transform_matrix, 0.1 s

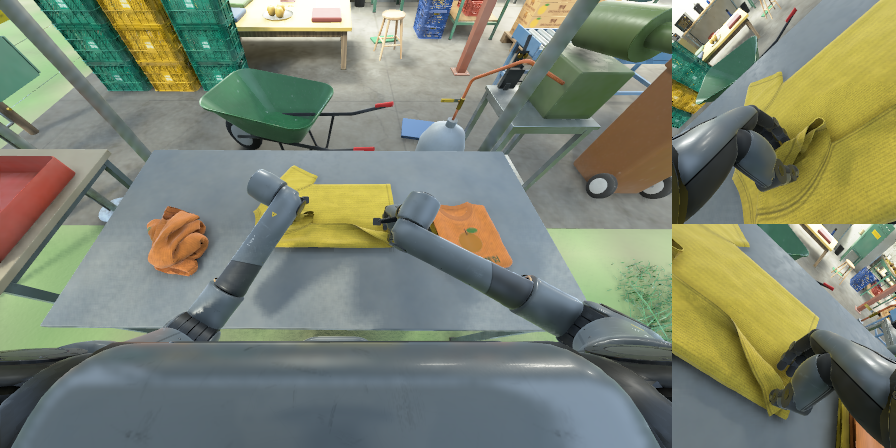R 473 -170 32, -20 0 -98, 98 -1 -20, 30, tips 17 23 124, 26 70 125, 6 70 124, -15 69 121. L 538 149 32, -20 1 -98, -98 0 20, 30, tips 17 -23 123, 26 -70 125, 6 -70 125, -15 -69 121. Base. Head 0 58. Camera 119 0 649, 53 0 -85, 0 -100 0
right matrix: 0.007 0.981 -0.195 0.473 1.000 -0.007 -0.002 -0.170 -0.004 -0.195 -0.981 0.032; gripper: 0.030; thumb: 0.017 0.023 0.124; index: 0.026 0.070 0.125; middle: 0.006 0.070 0.124; ring: -0.015 0.069 0.121
left matrix: -0.002 -0.980 -0.199 0.538 -1.000 0.000 0.007 0.149 -0.007 0.199 -0.980 0.032; gripper: 0.030; thumb: 0.017 -0.023 0.123; index: 0.026 -0.070 0.125; middle: 0.006 -0.070 0.125; ring: -0.015 -0.069 0.121
base: 0.000 0.000 0.000
head: -0.001 1.013

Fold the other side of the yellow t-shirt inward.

right matrix: 0.007 0.995 -0.099 0.477 1.000 -0.007 -0.002 -0.169 -0.003 -0.099 -0.995 0.032; gripper: 0.029; thumb: 0.017 0.024 0.124; index: 0.025 0.070 0.125; ring: -0.014 0.069 0.121
left matrix: -0.001 -0.995 -0.103 0.542 -1.000 0.000 0.008 0.149 -0.008 0.103 -0.995 0.031; gripper: 0.028; thumb: 0.017 -0.024 0.123; ring: -0.014 -0.069 0.121
head: -0.004 1.013
